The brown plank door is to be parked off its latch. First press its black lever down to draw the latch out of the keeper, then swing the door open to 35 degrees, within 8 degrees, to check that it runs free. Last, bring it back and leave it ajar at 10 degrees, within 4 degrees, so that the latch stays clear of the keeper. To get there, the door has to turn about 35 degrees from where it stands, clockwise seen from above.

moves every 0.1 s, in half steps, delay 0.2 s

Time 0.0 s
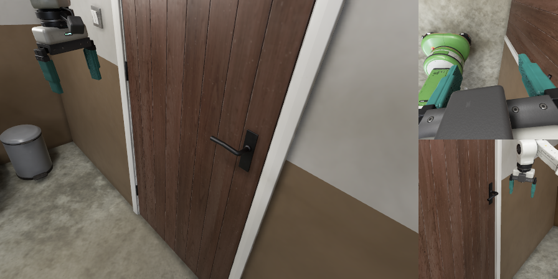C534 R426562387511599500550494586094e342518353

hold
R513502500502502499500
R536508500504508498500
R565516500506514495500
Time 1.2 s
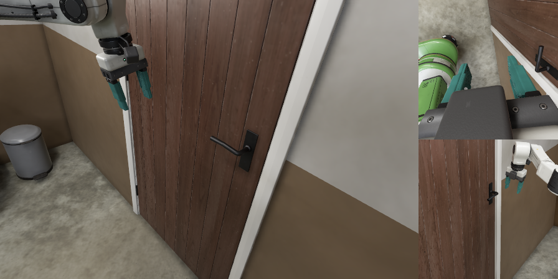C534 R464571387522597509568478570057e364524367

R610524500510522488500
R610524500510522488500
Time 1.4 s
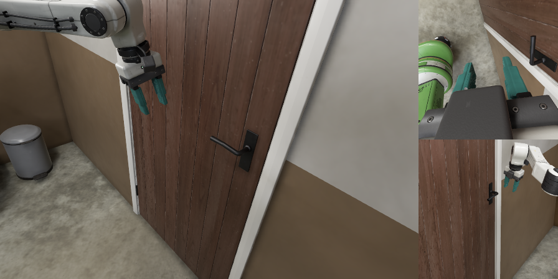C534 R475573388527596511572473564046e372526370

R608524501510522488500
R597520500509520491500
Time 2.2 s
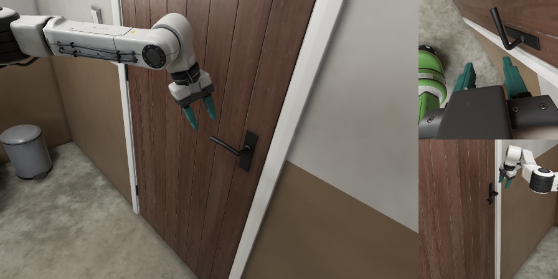C534 R506580388538592511581461544046e398534374

R510516511500492496500
R521536523499484494500
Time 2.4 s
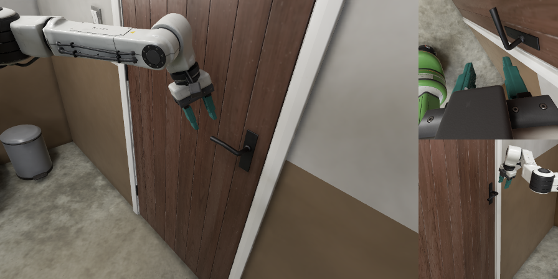C534 R506580388539592511581461544046e398534374

R533556533498482492500
R537564537500482491500
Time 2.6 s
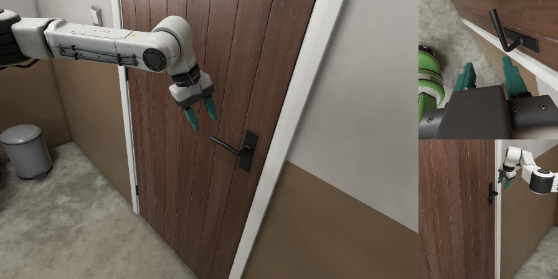C534 R507582389540591513578459547046e398535374

R539568536500480491500
R537566533501480493500
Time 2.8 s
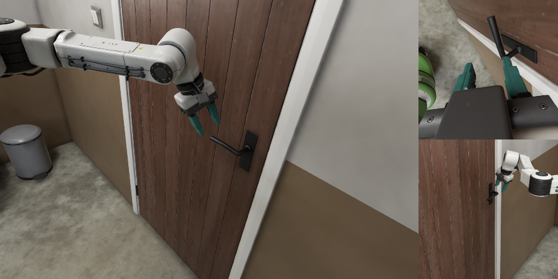C534 R511588393541590514574458552046e400539374

R536564531501480493500
R534560527500482491500
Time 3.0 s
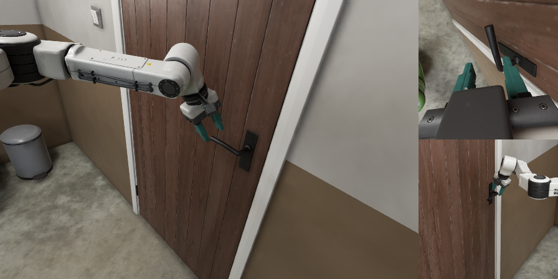C534 R514596397543589517569456557046e403544374

R528552519
R521542514499496498460
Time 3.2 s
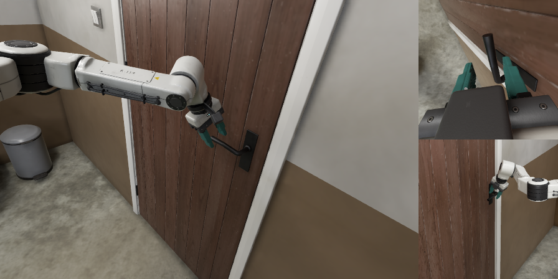C534 R518602400544588520564454562046e407549374

R516532510500498500460
R513524507500500500460
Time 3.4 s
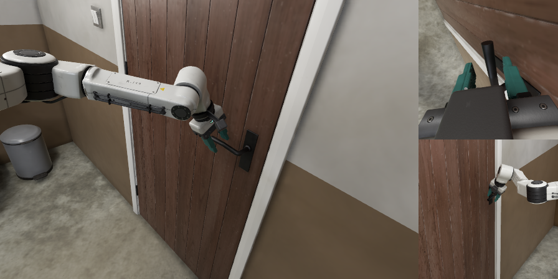C534 R521608402544587521561453564046e410553373

R508512503
R503502501500500500462
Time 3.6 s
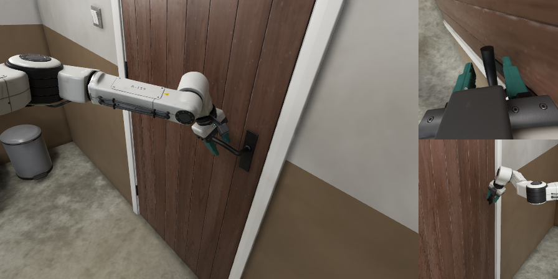C534 R522611403544587521561453564042e412555373

hold
hold
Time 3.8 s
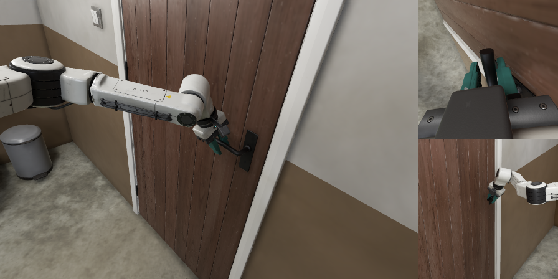C534 R523612403544587521561453564029e413556372

hold
hold
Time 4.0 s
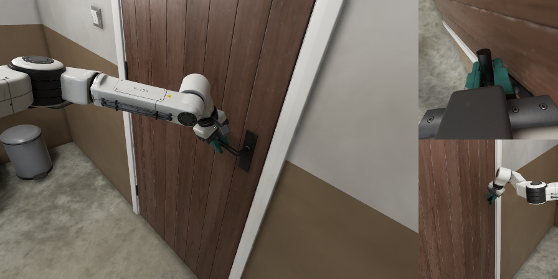C534 R523611404544587521561453564021e413555372

hold
R500508496491498491500
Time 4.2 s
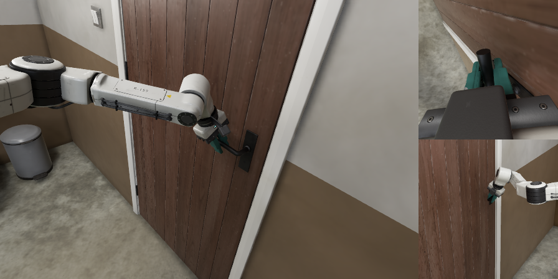C534 R523611404545587521562453563020e413555372

R501516493483498484500
R504522491475496477500
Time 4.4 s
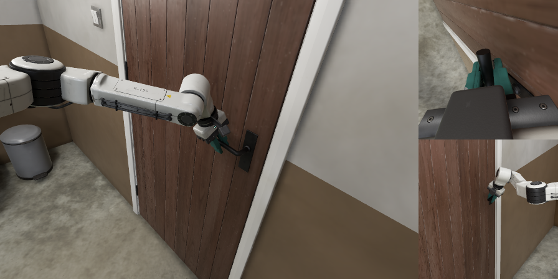C534 R523611404545587521562453563020e413555372

R505524488471496474500
R507524487469496471500
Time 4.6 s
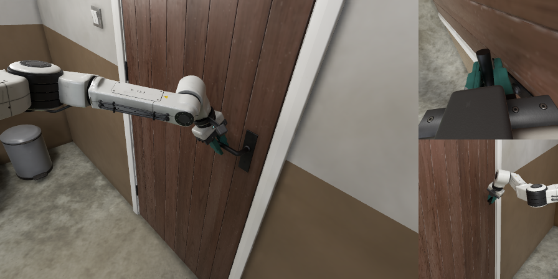C534 R524613403549585517559453565020e411558372

R509524486469496471500
R511522486469496471500
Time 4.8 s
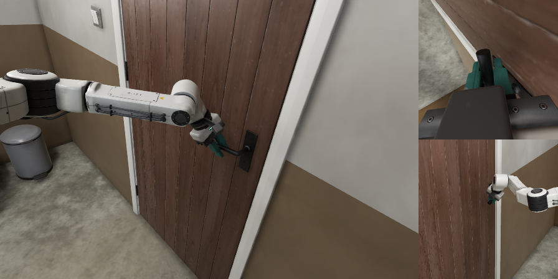C534 R525615402559580508554454570020e409563372

R511522483468496474500
R511520483468496474500
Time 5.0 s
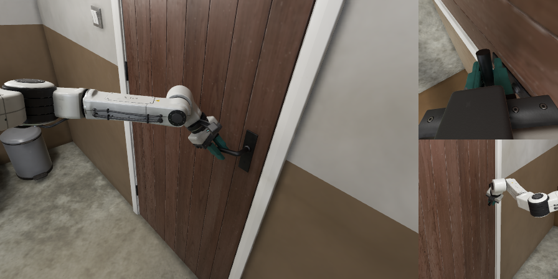C534 R525617402566575502550454573020e406568371

R511518483469496475500
R512516485474496480500
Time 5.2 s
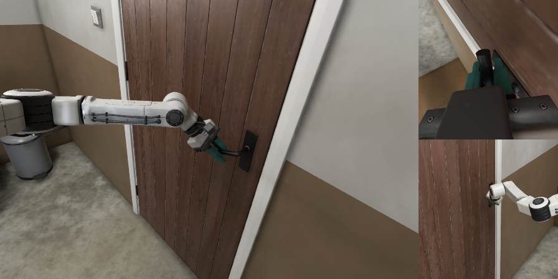C534 R527619400574566493545457579020e405573370

R511514487478496484500
R509510491485496492500
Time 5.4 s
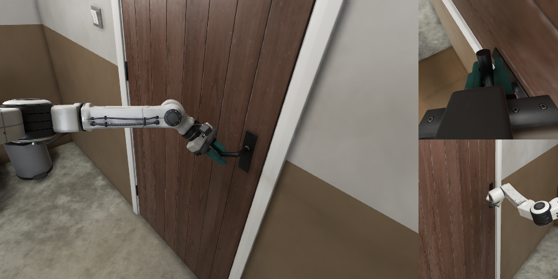C534 R528620399579560489542460581021e404578368

hold
R502506495494498501500
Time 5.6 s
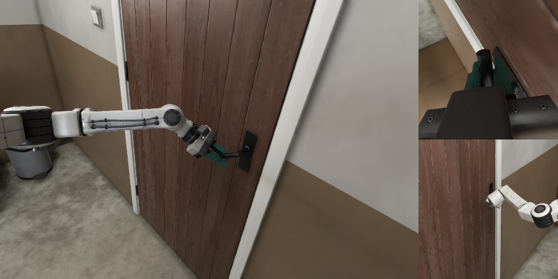C534 R529621398583553485539462584021e404582367

R502506495
hold
hold
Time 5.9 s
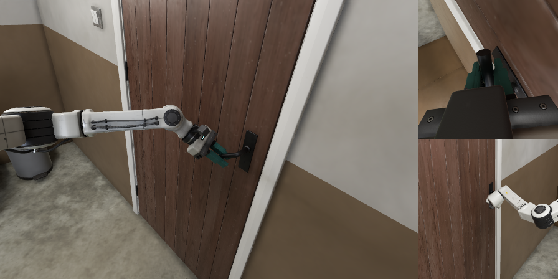C534 R529621398584553485539463584021e404583366

R496506488
R489506483494502501500
R480506474
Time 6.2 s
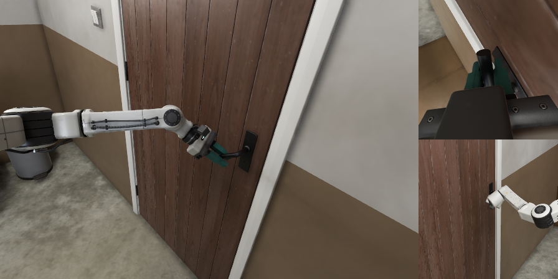C534 R529621398584553485539463584021e404583366

R476506470495504503500
R469506466495506503500e465516493
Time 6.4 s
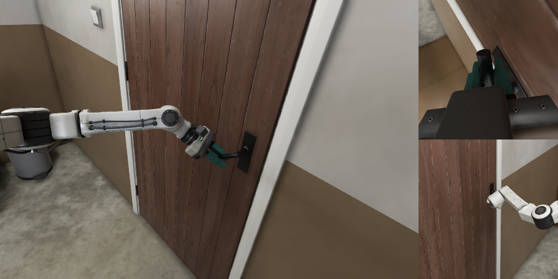C534 R527621397583553484540463584021e403583366

R464504465498506505500
R453502466505508511500
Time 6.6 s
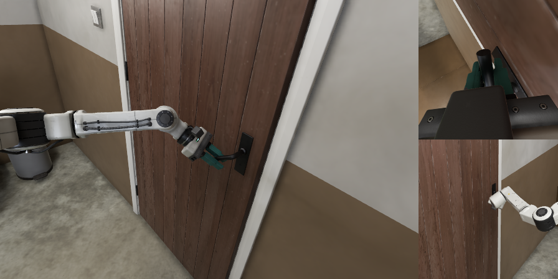C534 R524621394583553482542463583021e399584366

R444498466514508518500
R438494467518508522500
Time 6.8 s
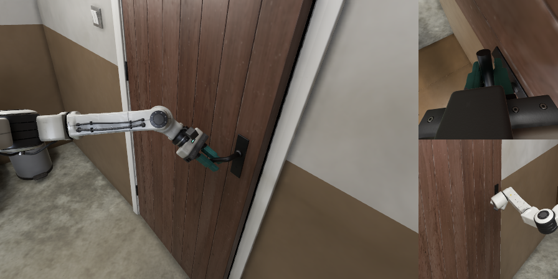C534 R520621391582555481545462581021e395585366

R434492469522510525500
R433490469526510525500
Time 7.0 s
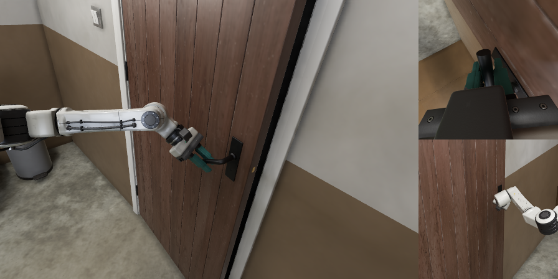C534 R514620388577561482550459576021e390583366

R431488470526510525500
R427486468528510524500
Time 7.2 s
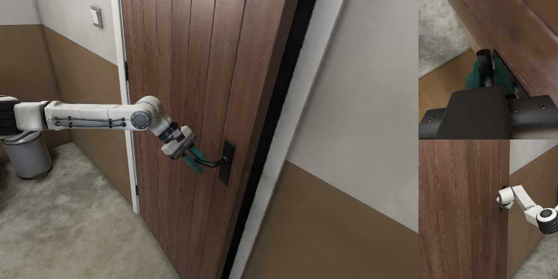C534 R509619386573567484555457572021e385578368

R425484469529510521500
R423484468529510521500
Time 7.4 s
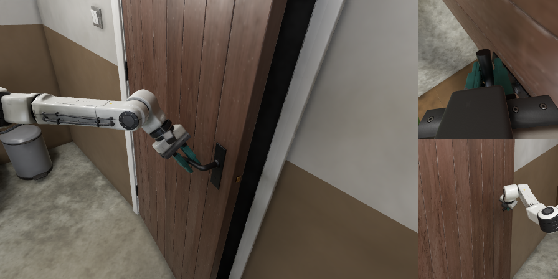C534 R502617383566574488562455564020e380573369

R421484469528510519500
R418486468524510517500
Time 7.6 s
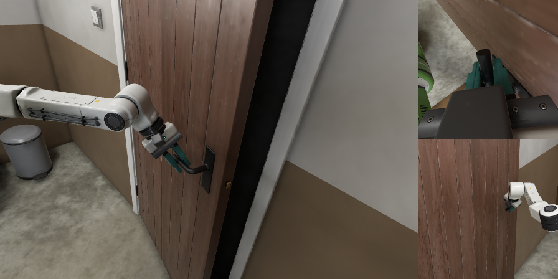C534 R492615379558581495570453554020e374568369

R415490465520510512500
R410496465510512506500
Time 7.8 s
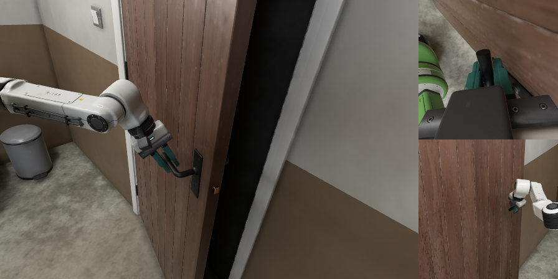C534 R486613377554584500574453547020e369564369

R407500464501512502500
R406502465498512501500
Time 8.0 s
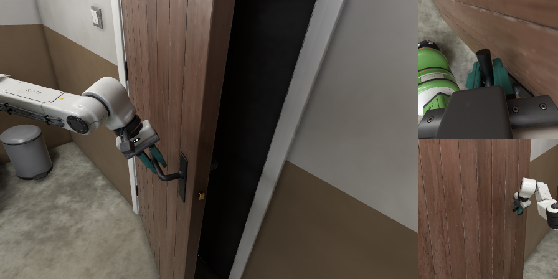C534 R478612373550587504579453539020e362560368

R406502470498512501500
R405502472498512501500
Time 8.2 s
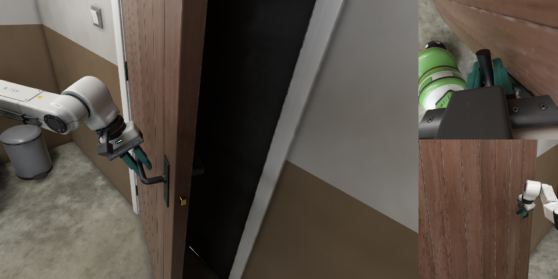C534 R468611370550587502581453534020e353558364

R407502476498512501500
R418502481498510501500
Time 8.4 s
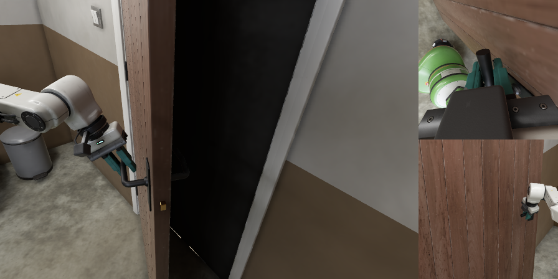C534 R456611366550587498584453527020e344557359

R432502486498506501500
R452502489498504501500
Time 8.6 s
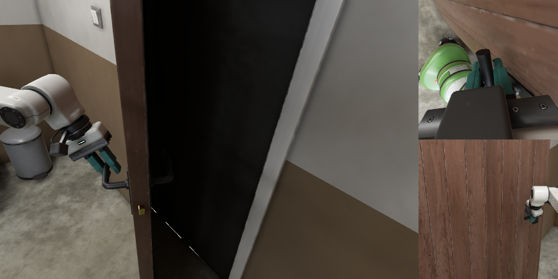C534 R447611363549587495585453522020e335554353

R465502493
R482500496498498501500
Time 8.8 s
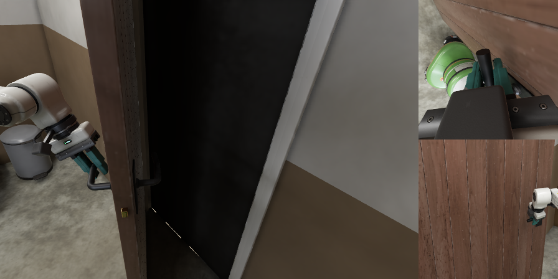C534 R441611362549587493586453519020e330552348

hold
hold
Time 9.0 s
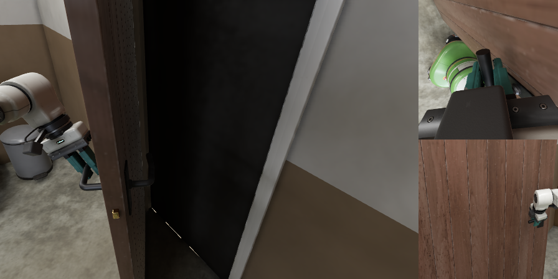C534 R438611362549587493587453517020e327551345

R511500499498494501500
R523502502498492501500
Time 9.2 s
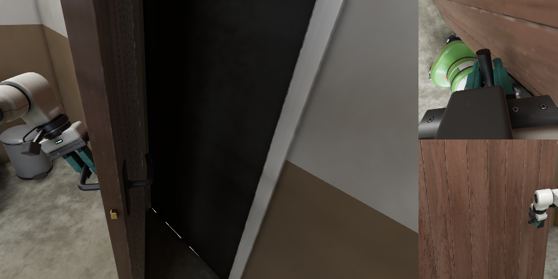C534 R437611362549587493587453517020e326551344

R544502507497488499500
R559502510497486499500
